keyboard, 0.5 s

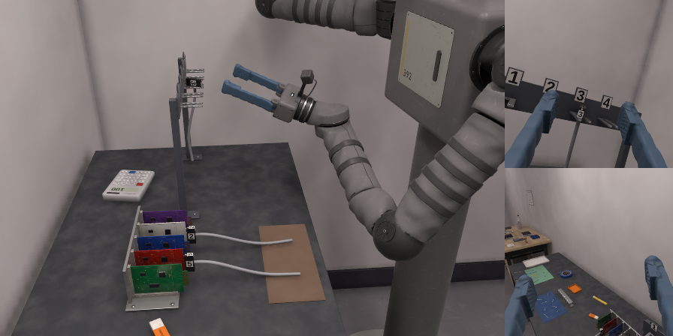R 114 47 1109, -50 7 -86, -86 -12 49, 124. L -47 386 1112, -91 -34 22, 28 -13 95, 70. Camera 689, -1 49 87, 100 1 0

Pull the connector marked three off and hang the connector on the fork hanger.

esc
